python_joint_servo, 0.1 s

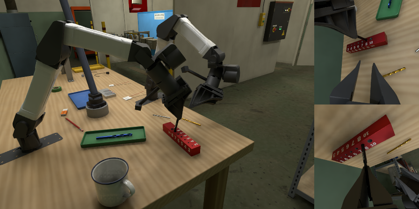R joints 48 32 75 35 91 1, 412 92 912, 41 45 -79, -73 68 0, 7. L joints -10 19 109 49 38 40, 394 202 917, 17 -77 -61, -67 36 -65, 28. Camera 789 -381 1230, -65 64 -41, 71 70 -3
right.servo_j([0.842, 0.563, 1.311, 0.613, 1.582, 0.016])
right.gripper.move(0.007)
left.servo_j([-0.167, 0.325, 1.896, 0.849, 0.657, 0.702])
left.gripper.move(0.028)

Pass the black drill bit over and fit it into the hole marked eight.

right.servo_j([0.842, 0.563, 1.321, 0.598, 1.582, 0.016])
right.gripper.move(0.000)
